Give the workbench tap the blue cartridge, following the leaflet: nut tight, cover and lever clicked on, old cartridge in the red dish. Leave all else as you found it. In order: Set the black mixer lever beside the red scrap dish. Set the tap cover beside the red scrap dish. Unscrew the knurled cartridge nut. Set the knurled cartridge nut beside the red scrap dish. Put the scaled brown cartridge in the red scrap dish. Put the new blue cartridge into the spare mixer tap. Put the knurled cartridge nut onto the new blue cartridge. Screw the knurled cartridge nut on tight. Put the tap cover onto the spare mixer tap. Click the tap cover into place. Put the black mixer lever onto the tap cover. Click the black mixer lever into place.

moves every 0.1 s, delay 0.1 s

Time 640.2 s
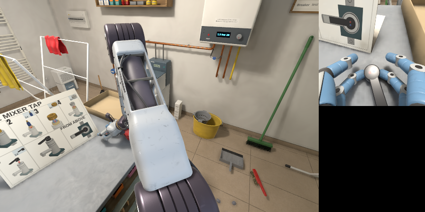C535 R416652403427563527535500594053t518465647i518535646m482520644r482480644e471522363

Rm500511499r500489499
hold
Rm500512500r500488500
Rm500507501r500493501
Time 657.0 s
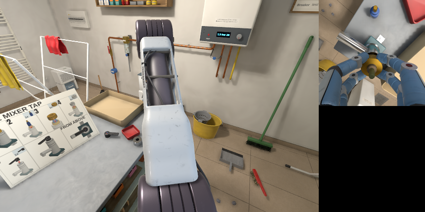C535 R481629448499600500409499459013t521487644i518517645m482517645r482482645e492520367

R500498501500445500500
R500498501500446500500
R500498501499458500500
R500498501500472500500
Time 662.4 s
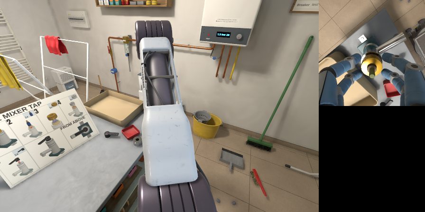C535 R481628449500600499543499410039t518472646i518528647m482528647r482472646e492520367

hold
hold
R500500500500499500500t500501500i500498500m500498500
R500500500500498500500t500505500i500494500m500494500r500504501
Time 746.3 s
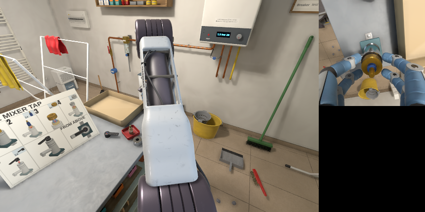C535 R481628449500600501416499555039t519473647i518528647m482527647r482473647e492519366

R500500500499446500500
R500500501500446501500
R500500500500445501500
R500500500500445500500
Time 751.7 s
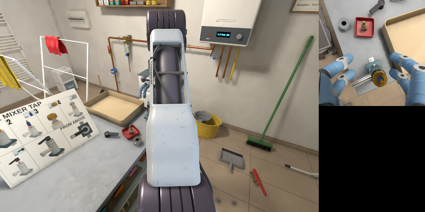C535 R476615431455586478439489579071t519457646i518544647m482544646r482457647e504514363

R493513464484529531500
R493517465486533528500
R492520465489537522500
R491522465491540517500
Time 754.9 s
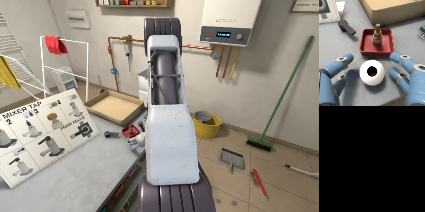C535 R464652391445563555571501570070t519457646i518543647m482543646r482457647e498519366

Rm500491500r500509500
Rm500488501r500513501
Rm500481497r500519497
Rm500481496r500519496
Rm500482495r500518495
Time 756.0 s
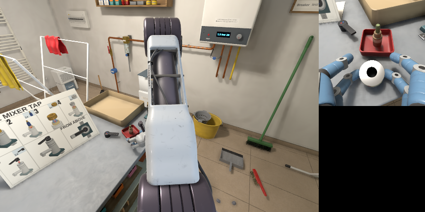C535 R464650391445562555572501570070t519457646i518543647m482530645r482470646e498517365

R504465514
R507459527
R510457537500499500500
R512459544
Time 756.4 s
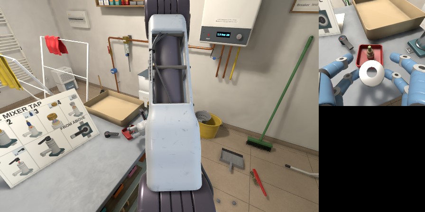C535 R467633401444562555571501570070t519457646i518543647m482530645r482470646e502501352

R513461548500499500500
R514464550500499501500
R515468553
R515473555500499500500
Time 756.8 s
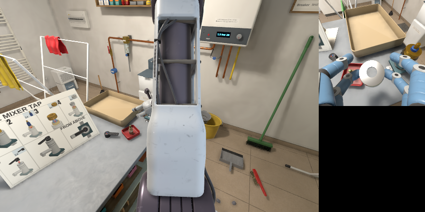C535 R473617423443562554570502571070t519457646i518543647m482530645r482470646e507495345

R515480557
R516487556
R513501544500500501500
R508514530
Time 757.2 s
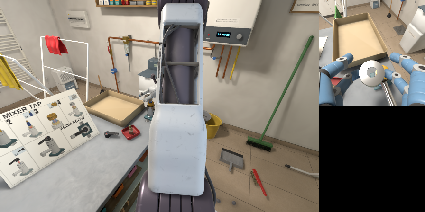C535 R478611444443562553569502572070t519457646i518543647m482530645r482470646e509498349

R504521516500500500500
R501520505
R500513500
R500507499
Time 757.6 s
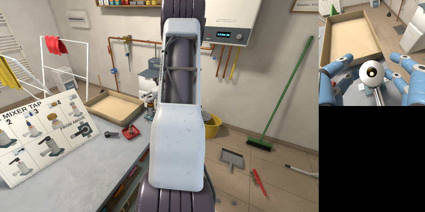C535 R480619450442562553569503572070t519457646i518543647m482530645r482470646e511507358

hold
hold
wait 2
R500501500
R499503500
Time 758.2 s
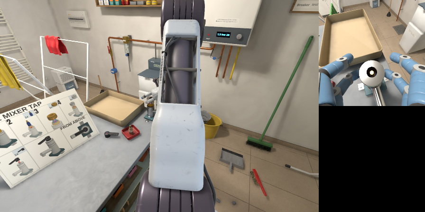C535 R480620450442562553569503572070t519457646i518543647m482530645r482470646e511508358

R499505500
R500505500
R501505500
R500505500
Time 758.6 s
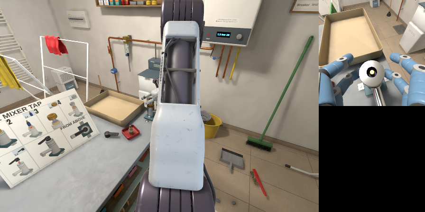C535 R480622450442562553569502572070t519457646i518543647m482530645r482470646e511509359

R500505500
R500505500
R500505500
R500505499
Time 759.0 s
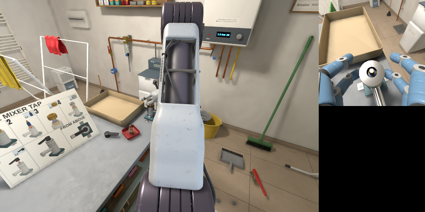C535 R480624450442562553569503572070t519457646i518543647m482530645r482470646e511510360

R500505499
R500505500
R500505501
R500504500
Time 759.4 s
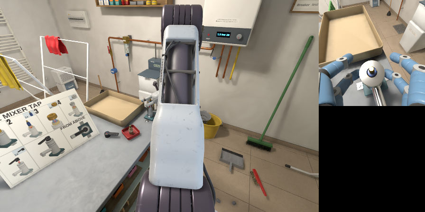C535 R480626450442562553569502572070t519457646i518543647m482530645r482470646e511512361

R500500500
hold
hold
hold
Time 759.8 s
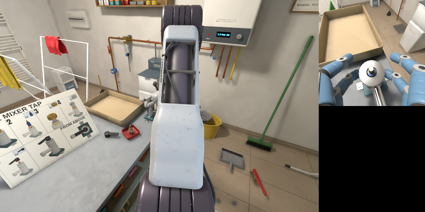C535 R480626450442562553569502572070t519457646i518543647m482530645r482470646e511511361

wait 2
Rm500497499r500503499
Rm500515500r500485500
Rm500516500r500484500
Rm500516500r500484500
Rm500505500r500496500
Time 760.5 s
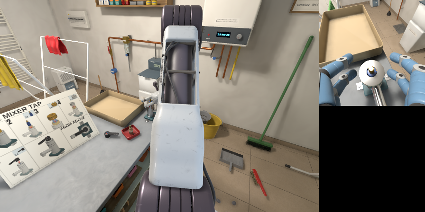C535 R480627450442562553569502572070t519457646i518543647m482544645r482455646e511511361

Rm500497501r500504500
Rm500494501r500506500
Rr500505500
hold
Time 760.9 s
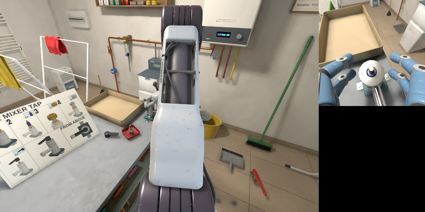C535 R480626450442562553569503572070t519457646i518543647m482541646r482459646e511511361

hold
R500494500t500502500i500498500m500498500r500502500
R500488499t500505500i500495500m500495500r500505500
R502483497500499500500t500509500i500491500m500492500r500508500
R503482496500499499500t500510500i500489500m500489500r500510500
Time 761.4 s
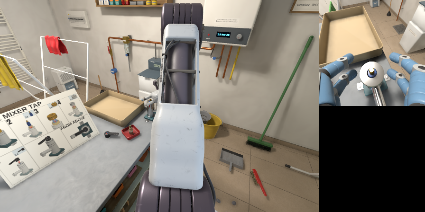C535 R480624450442562553569502572067t519459646i518542647m482539646r482461646e511510360

R502486498t500511500i500488500m500488500r500512500
R500494500t500511500i500488500m500488500r500511500
R500499500t500511500i500488500m500489500r500511500
R500499500t500510500i500489500m500496500r500504500
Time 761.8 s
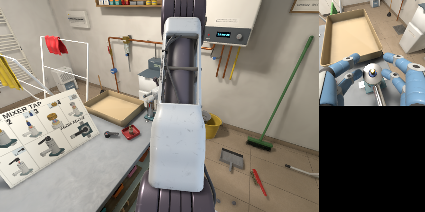C535 R481618449443563553569502573037t519474647i518527647m482524646r482475646e511506357

Rt500505500i500495500m500495500r500504500
Rt500503499i500496499m500495499r500504499
Rt500511496i500484494m500482494r500518494
Rt500501500i500499500m500499500r500501500
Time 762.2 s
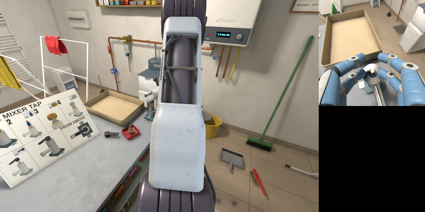C535 R481618449443563553569502573021t519481646i518519646m482517646r482481646e511506357

R500501500t500503499i500495498m500496499r500504499
R500503500t500495502i500507503m500508503r500493503
R500504500
R500505500m500505502
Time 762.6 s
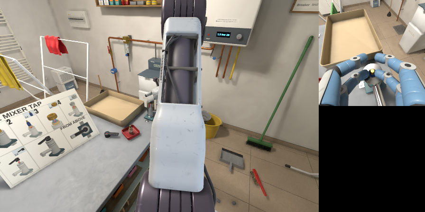C535 R481619449442563552569502573015t519484646i518515645m482515646r482485645e511506357

R500506500
R500507500
R500509499500500500500
R500510499m500502501
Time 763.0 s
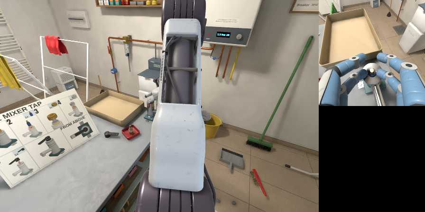C535 R481620449442562553568501573020t519482646i518518647m482516646r482482646e511507358

Rr500500501
R499508498m500503502
R499502499m500504502
R500496499
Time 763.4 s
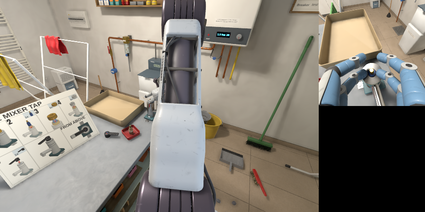C535 R481620449442562553568501573020t519482646i518518647m482517646r482483646e511507358

R500495499
Rm500501500
Rm500499500
hold
R500498500t500498501i500502500m500501500r500498500
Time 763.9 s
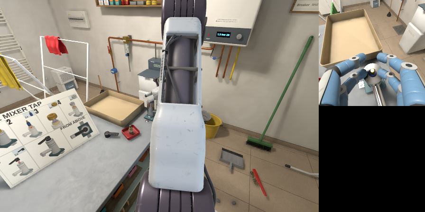C535 R481619449443563553568501573020t519482646i518518647m482519647r482482647e511506357

R500490500t500495501i500506500m500505500r500495500
R497483498500499500500t500491500i500509500m500508499r500491500
R485481490500498500500t500489500i500511500m500510500r500489500
R472485481500496500500t500489500i500511500m500511500r500488500
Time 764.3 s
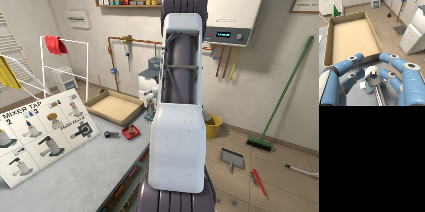C535 R478613447442562552567501574036t519473647i518526647m482526647r482474647e510502353

R462495474500494500500t500492500i500509500m500509500r500491500
R457506470500493500500
R455513468500492500500
R456515468500491500500
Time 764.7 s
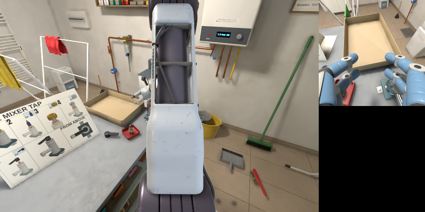C535 R460614434437562546560501580052t519466647i518534647m482534647r482466647e501498350

R456519469500491500500m500501500
R457522470500491500500
R459525471500490500500
R460528472500490500500
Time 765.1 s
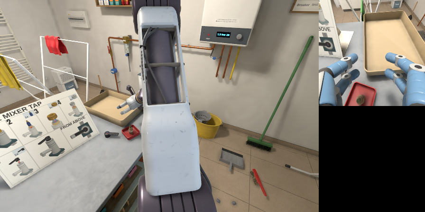C535 R443622422432563538550501587053t519466647i518535647m482535647r482466647e494500351

R461531473500492500500
R463532473500492500500
R465530475500493500500
R469527478500495500500
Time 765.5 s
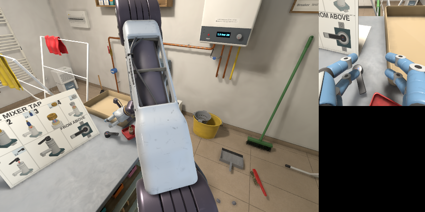C535 R426635410428563530538500592053t519466647i518535647m482535647r482466647e483508356

R477520483500497500500
R485513490
R492507495
R496503497
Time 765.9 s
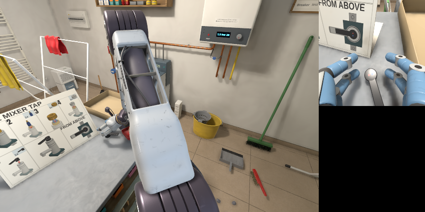C535 R417643403427563527535500594053t519465647i518535647m482535647r482466647e473514358

hold
R500501500
hold
hold
R500508500
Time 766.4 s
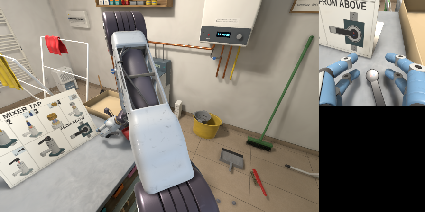C535 R416644403427563527535500594053t519465647i518535647m482535647r482466647e473515358

R500516499
R500517500
R500513500
R500509500
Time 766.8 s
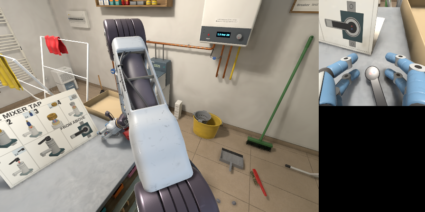C535 R416650403427563527535500594053t519465647i518535647m482535647r482466647e472520362

R500505500
hold
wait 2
Rm500488501r500512501
Rm500482496r500519496
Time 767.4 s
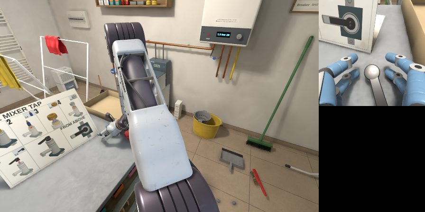C535 R416651403427563527535500594053t519465647i518535647m482535647r482466647e471521362

Rm500481496r500519496
Rm500482494r500518494
Rm500483493r500517493
Rm500483493r500517493
